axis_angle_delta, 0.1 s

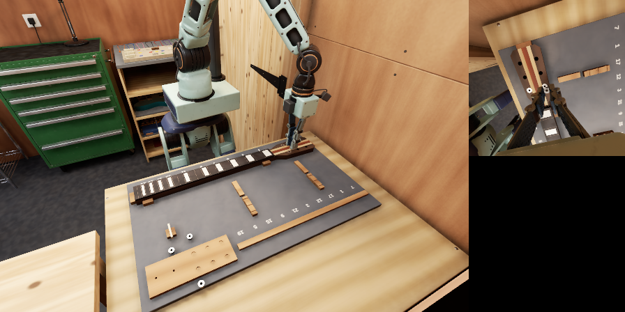R 389 218 82, 0 -1 -100, 100 -6 0, 13. Base. Camera 879 -261 561, -69 35 -64, 46 89 -1

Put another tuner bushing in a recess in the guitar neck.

position: -0.4 3.1 -0.9; rotation: 0.97 -0.24 0.06 0.3; gripper: 0.0
base: 0.0 0.0 0.0
